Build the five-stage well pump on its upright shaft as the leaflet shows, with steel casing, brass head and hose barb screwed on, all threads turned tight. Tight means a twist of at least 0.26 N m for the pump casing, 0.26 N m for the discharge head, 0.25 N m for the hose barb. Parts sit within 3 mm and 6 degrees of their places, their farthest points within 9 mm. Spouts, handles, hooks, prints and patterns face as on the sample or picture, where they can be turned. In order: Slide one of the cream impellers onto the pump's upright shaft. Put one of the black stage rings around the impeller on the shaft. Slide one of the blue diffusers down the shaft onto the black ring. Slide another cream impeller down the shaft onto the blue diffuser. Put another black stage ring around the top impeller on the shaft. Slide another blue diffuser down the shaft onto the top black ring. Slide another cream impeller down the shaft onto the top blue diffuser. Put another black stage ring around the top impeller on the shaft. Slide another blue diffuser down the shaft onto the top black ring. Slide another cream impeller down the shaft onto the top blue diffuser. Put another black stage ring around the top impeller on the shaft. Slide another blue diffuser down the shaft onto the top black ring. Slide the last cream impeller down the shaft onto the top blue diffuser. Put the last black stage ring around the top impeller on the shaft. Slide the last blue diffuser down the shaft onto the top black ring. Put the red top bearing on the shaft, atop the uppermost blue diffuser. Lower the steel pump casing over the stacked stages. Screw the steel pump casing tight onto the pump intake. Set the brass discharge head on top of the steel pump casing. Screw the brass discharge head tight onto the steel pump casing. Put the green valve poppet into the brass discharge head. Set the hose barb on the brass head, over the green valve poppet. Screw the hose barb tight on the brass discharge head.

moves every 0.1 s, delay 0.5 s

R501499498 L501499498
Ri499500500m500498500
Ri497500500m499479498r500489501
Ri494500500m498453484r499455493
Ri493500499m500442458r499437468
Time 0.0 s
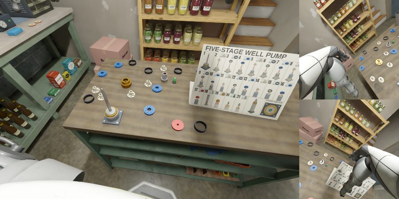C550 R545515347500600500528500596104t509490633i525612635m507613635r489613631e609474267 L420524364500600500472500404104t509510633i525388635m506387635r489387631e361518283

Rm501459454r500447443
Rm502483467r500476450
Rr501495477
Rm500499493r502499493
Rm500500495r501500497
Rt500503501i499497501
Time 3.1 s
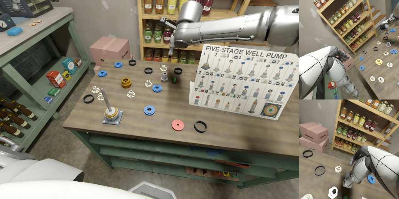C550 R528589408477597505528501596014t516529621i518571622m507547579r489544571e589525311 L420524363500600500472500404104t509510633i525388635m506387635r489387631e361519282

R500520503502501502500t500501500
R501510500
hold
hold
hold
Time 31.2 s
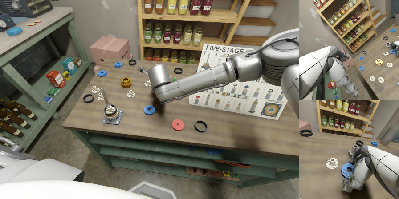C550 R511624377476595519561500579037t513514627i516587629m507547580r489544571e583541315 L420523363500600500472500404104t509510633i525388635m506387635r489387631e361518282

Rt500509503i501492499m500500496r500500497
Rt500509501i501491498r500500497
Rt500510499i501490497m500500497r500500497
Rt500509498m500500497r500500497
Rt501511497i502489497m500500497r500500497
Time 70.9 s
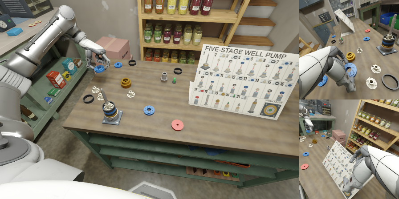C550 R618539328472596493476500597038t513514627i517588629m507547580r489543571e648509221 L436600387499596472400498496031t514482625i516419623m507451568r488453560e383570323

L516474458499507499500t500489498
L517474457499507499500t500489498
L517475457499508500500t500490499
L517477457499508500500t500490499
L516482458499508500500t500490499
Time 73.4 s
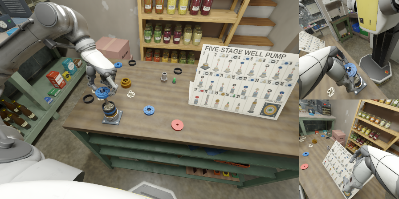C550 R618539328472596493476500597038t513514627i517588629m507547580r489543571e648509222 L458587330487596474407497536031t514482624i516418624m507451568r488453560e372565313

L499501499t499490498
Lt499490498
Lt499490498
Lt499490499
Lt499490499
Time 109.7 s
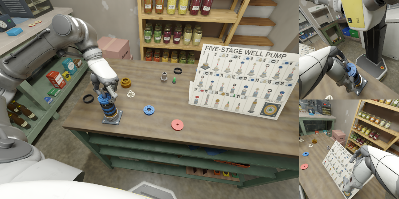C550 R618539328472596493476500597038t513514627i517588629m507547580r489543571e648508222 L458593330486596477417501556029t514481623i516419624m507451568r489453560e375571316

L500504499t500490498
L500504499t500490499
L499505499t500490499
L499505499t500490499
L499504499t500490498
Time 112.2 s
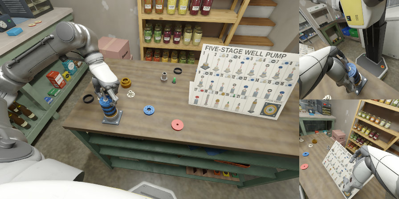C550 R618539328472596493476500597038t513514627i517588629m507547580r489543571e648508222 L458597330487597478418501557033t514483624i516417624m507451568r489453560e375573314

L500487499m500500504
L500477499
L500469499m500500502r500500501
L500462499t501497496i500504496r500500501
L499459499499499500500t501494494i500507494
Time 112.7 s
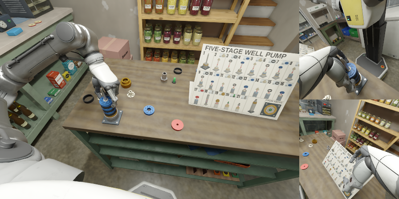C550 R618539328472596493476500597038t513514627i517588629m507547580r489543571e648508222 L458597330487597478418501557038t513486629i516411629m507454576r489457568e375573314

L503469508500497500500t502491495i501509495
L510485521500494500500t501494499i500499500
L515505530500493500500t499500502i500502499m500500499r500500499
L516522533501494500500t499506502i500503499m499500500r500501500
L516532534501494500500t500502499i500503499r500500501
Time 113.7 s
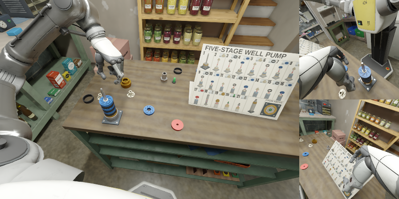C550 R618539328472596493476500597038t513514627i517588629m507547580r489543571e648508222 L464582343489597477412501548029t514482625i517421623m507453580r489457571e382566324

L510538520503495500500t500497499i501504499m501500499r500500499
L506535512502496500500t500499500i500501500m501500500
L502528506t500499500i500501500
L500521502501498500500i499498501
L500512500
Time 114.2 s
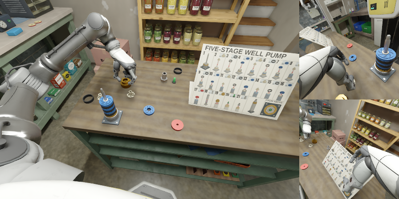C550 R618539328472596493476500597038t513514627i517588629m507547580r489543571e648508221 L473601361491597477408501539022t515477622i517424623m506453580r489457572e393577329

L500505499i500499500
hold
hold
L499504498501500500500
L499509498502500500500
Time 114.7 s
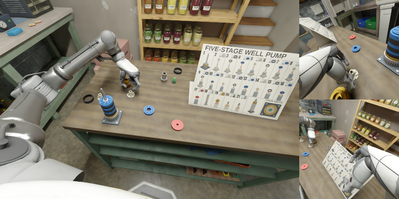C550 R618539328472596493476500597038t513514627i517588629m507547580r489543571e648508221 L476616366492597478406500533019t516475622i517425624m507453580r489457571e397585329

L499511499
L500510499t500498500i500502500
L500508499
L499506499t500495499i500505499m500500497r500500498
L499503499t500498500i500502500m499500500r500500501
L499501499t501496500i501504500r500500501
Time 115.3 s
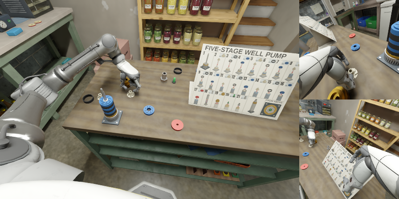C550 R618539328472596493476500597038t513514627i517588629m507547580r489543571e648508221 L476619366492598479406500533019t516474622i517425623m507453580r489457571e397586328

Lt500496501i500504501m500500502
Lt501496500
Lt501495500i501505500
Lt501495500i501506500
Lt501495500
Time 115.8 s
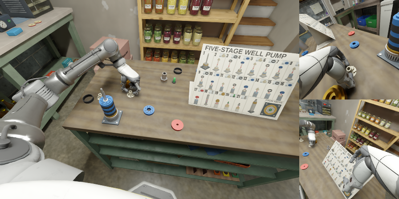C550 R618539328472596493476500597038t513514627i517588629m507547580r489543571e648508221 L476623366492598480406500533014t516471622i518428623m507453578r489457570e397588327

Lt500499500i500502499
Lt500497498i500504497m500500498r500500498
Lt500494497i501507496m500500496r500500497
Lt500492497r500500497
Lt500493498m500500497r500500497
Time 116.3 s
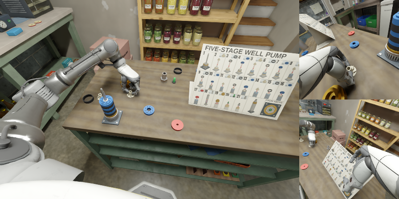C550 R618539328472596493476500597038t513514627i517588629m507547580r489543571e648508221 L476624366492598480406500533005t517465622i519434624m507453580r489457571e397588327

L500498499t500493498m500500497r500500497
L500492499t500493498m500500497r500500497
L500483499t500493498m500500497r500500497
L499471499t500493498m500500497r500499497
L499461499
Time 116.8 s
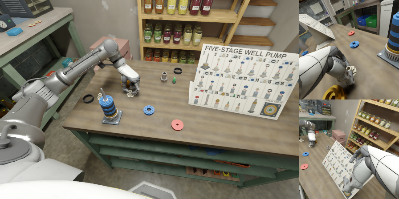C550 R618539328472596493476500597038t513514627i517588629m507547580r489543571e648508221 L476624366492598480406500533003t517464621i519436623m507453577r489457569e397588327

L499452498t500493498m500500497r500499497
L498448497
L497447495
L497447493t500493498m500499498r500498499
L495447490
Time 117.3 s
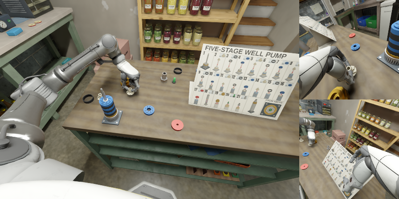C550 R618539328472596493476500597038t513514627i517588629m507547580r489543571e648508221 L476617366492598480406499533003t517464622i519436623m507453572r489456564e396585328

L493449486
L489455477499499499500
L484463469
L479475461
L477485455
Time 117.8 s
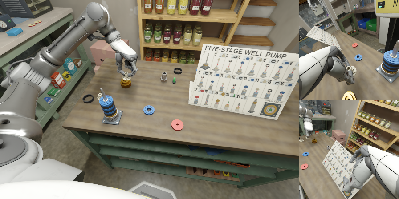C550 R618539328472596493476500597038t513514627i517588629m507547580r489543571e648508221 L475590364492598480406499533003t517464622i519436623m507453569r489455561e395572332

L476493453499499500500
L478499456
L483511466
L489521478e482503478
L494523489t500493498m500499500
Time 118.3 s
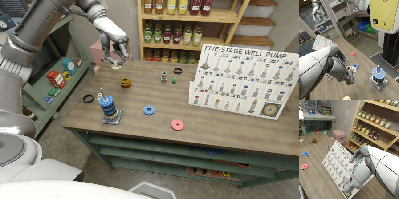C550 R618539328472596493476500597038t513514627i517588629m507547580r489543571e648508221 L468568351493598480406500533003t517463622i519436623m507452568r489453560e387561329

L497518495t500493498
L499509498t500493498
Lt500493498
Lt500493498
Lt500493498
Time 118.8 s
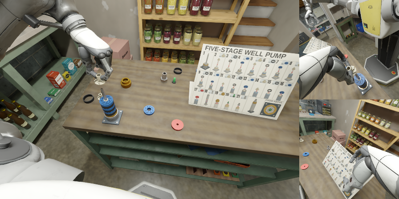C550 R618539328472596493476500597038t513514627i517588629m507547580r489543571e648508222 L459571332493598480405500532003t517463622i519436623m507452568r489453560e371558314

L500500499501499500500t500493498
L499500499501498500500t500493498
L499500498501498500500t500493498
L499502498t500493498
L500504499501499500500t500493498
L500504499t500493498
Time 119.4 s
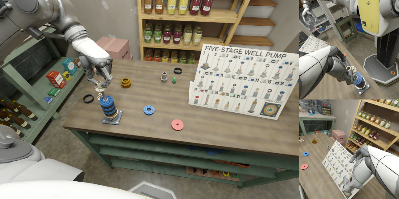C550 R618539328472596493476500597038t513514627i517588629m507547580r489543571e648508222 L458575331493598479405500532004t517463622i519436623m507451568r489453560e370560311

L499504499t500493498
L499505499t500493498
L500505499t500493498
L500504499t500493498
L500504499t500493498
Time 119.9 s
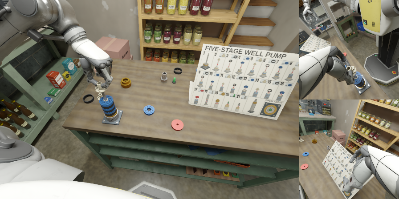C550 R618539328472596493476500597038t513514627i517588629m507547580r489543571e648508222 L458577331494598481404500529004t517463622i519436623m507451568r489453560e369559310

L500504499t500493498
L499504499t500493498
L499504499t500493498
L500504499t500493498
Lt500493498
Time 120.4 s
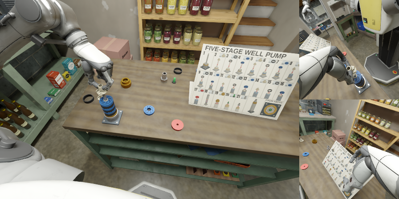C550 R618539328472596493476500597038t513514627i517588629m507547580r489543571e648508222 L458579331494598481404499529004t517463622i519436623m507451568r489453560e368561309

Lt500493498
L499500499t500493498
Lt500493498
Lt500493498
L499502498501501499500t500493498
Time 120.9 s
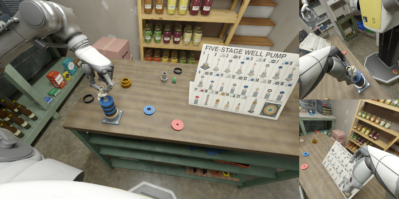C550 R618539328472596493476500597038t513514627i517588629m507547580r489543571e648508222 L458582331494598481404500529004t517463622i519436623m507451568r489453560e368562309

L499506498t499493498
L499513499t499493498
L499518499501500500500t499493498
L499518499t499493498
L500514499t499493498
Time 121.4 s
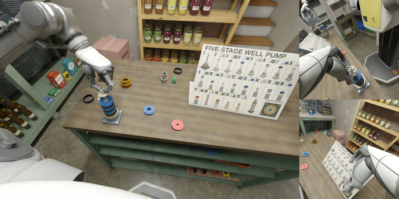C550 R618539328472596493476500597038t513514627i517588629m507547580r489543571e648508222 L458583331494598481404500529004t517463622i519436623m507451568r489453560e368562308

L500508498t499493498
Lt499493498
Lt499493498
Lt499493498
Lt500495498i501505498
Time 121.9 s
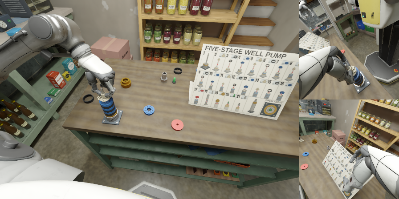C550 R618539328472596493476500597038t513514627i517588629m507547580r489543571e648508222 L458590331494598482405500530004t517463622i519435623m507451568r489453560e367566306

Lt500498499i500502499
Lt500501500i500499500
hold
Lt500501500i500499500
Lt500501500i500499500
Lt500503500i500497500
Lt499506500i499494500m500501504r500501503
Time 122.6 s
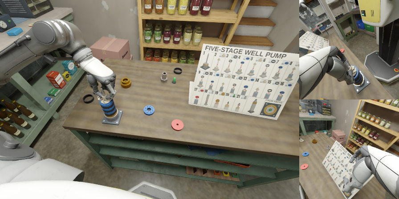C550 R618539328472596493476500597038t513514627i517588629m507547580r489543571e648508222 L458592330494598483405500530004t517463622i519435623m507451568r489453560e367567306

Lm500501506r500501506
Lm500500506r500501506
L499498499m500500506r500501506
L499491499m500501506r500502505
L500483500
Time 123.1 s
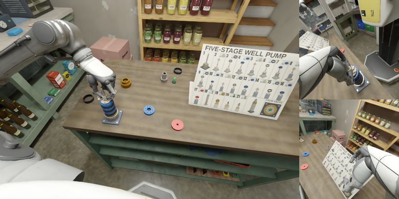C550 R618539328472596493476500597038t513514627i517588629m507547580r489543571e648508222 L458592330494598483405500530008t517466622i518433623m507451568r489453560e367567306

L500472500m500500503r500501502
L500464499
L500462498
L500465498
L499473499
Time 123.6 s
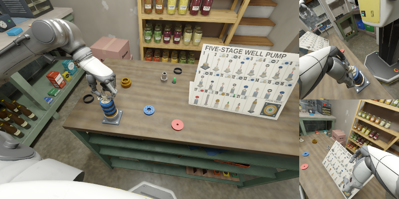C550 R618539328472596493476500597038t513514627i517588629m507547580r489543571e648508222 L458590330495598483405500530015t516471622i518428623m507452577r489456569e367567306

L499483499
L500491499
hold
hold
L499500498
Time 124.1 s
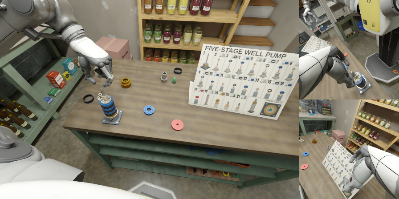C550 R618539328472596493476500597038t513514627i517588629m507547580r489543571e648508222 L458573330494598483405500530015t516471622i518427623m507453580r489457571e369558310

B500499499
B502495490
B504488474
B506480457
B507474444
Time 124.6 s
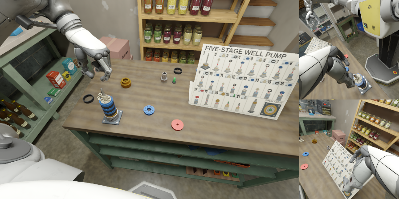C550 R618539328472596493476500597038t513514627i517588629m507547580r489543571e648508222 L458568330494598483405500530015t516471622i518427623m507453580r489457571e369555311

B508472438
L502499498500500500500 B508473440
B507476449
B505483463
B502492481
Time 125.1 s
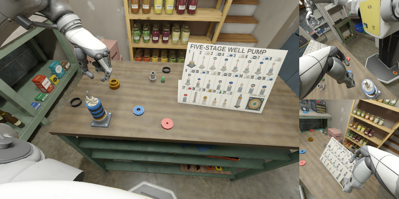C550 R619539328472596493476500597038t513514627i517588629m507547580r489543571e648508225 L459569330495598482405500530015t516471622i518427623m507453580r489457571e367555308

hold
hold
hold
L501499499
hold
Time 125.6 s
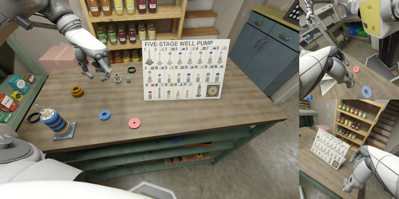C550 R618539328471596493476500597038t513514627i517588629m507547580r489543571e646508223 L458568330494598482405500530015t516471622i518427623m507453580r489457571e367555310

hold
hold
hold
R499499499 L500495507500499500500t500503500i500497500
L502491517500497500500t499507500i499494500
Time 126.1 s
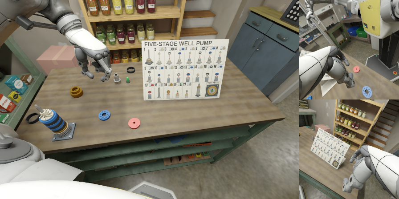C550 R618539328472596493476500597038t513514627i517588629m507547580r489543571e648508222 L458569330495598482405500530015t516471622i518427623m507453580r489457571e369556311

L505488529500495500500t499510500i499491500
L506487539500493500500t498511504i499490504
L506487546500492500500t498510507i500489507
L506489549500492500500t498509507i500492506
L507492551500492501500t499507504
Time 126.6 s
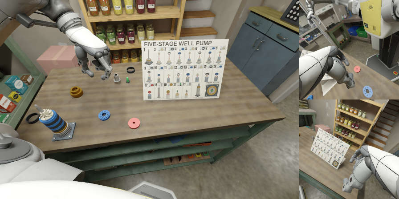C550 R618539328472596493476500597038t513514627i517588629m507547580r489543571e648508222 L458567333495598482404500529017t516472622i518426623m507453580r489457571e370555312

L508494553500492501500t500501501
L507496553500492500500
L507498552501492500500
L507502552501492500500
L507506552501492501500
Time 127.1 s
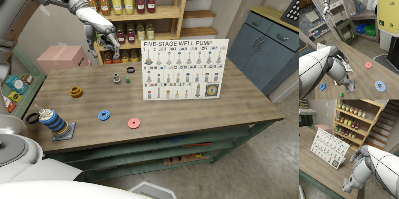C550 R618539328472596493476500597038t513514627i517588629m507547580r489543571e648508222 L462561356497598480401501516040t513488629i516410630m507452580r489457571e379555323

L507510551501492501500
L507515549501492500500
L506524545501492500500
L504532540501493500500
L503540532502494500500
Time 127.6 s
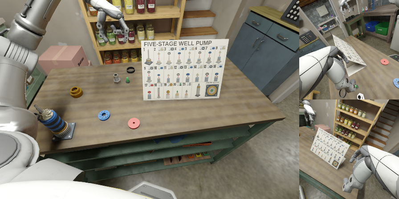C550 R618539328472596493476500597038t513514627i517588629m507547580r489543571e648508221 L466561385500597478400500501040t513488629i516410630m507452580r489457571e395554336

L503547524502494501500
L502551517501495501500
L501553512501496500500e508520500
L500553508
L499552505501498500500
